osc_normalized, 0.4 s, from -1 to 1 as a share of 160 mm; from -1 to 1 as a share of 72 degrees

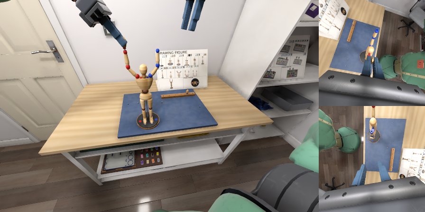R 550 -252 453, -2 18 -98, 99 13 0, 33. L 574 -30 414, -11 -56 -82, -99 13 5, 8. Camera 141 -26 487, 73 -22 -65, -29 -96 0

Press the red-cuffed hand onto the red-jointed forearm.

[0.000, 0.000, 0.000, 0.000, 0.000, 0.000, 0.39, -0.001, -0.005, -0.027, 0.000, 0.000, 0.000, 1.00]
